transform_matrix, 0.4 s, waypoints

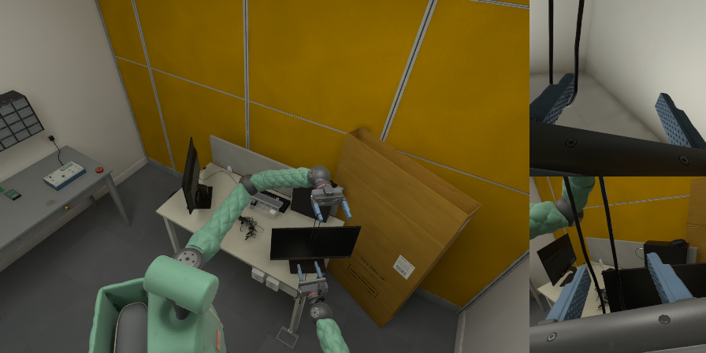R 582 156 595, 10 99 2, 99 -10 8, 66. L 628 133 951, -11 -99 0, 99 -11 0, 93. Camera 199 -455 1793, 20 69 -69, 97 -25 3
right matrix: -0.084 0.991 0.102 0.582 -0.009 -0.103 0.995 0.156 0.996 0.083 0.018 0.595; gripper: 0.066
left matrix: -0.003 0.994 -0.111 0.628 0.004 -0.111 -0.994 0.133 -1.000 -0.004 -0.004 0.951; gripper: 0.093

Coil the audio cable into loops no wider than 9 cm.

right matrix: -0.481 0.871 0.102 0.587 0.033 -0.098 0.995 0.157 0.876 0.481 0.019 0.594; gripper: 0.027
left matrix: -0.001 0.994 -0.107 0.623 0.002 -0.107 -0.994 0.133 -1.000 -0.001 -0.001 0.958
